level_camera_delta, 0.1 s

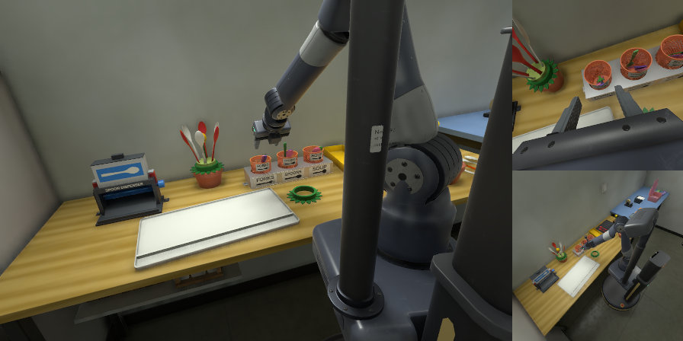R 10 276 871, -19 71 68, 97 1 26, 60. Base. Camera 468, -4 39 92, 100 9 0

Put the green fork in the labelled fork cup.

done
